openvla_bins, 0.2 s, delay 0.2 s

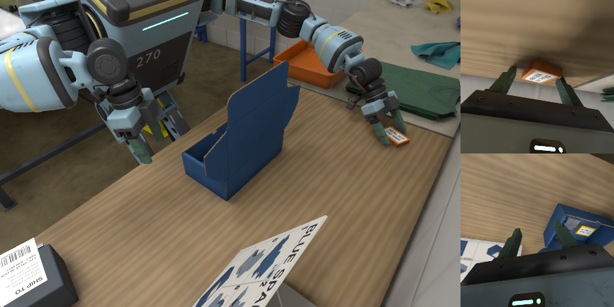R -177 -14 666, 23 75 62, 20 -66 72, 66. L 499 -58 892, 45 89 8, 79 -44 43, 81. Base. Camera 595, -4 -74 -68

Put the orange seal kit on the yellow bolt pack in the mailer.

128 128 128 128 128 128 152 128 128 128 128 128 128 158 128 128 128
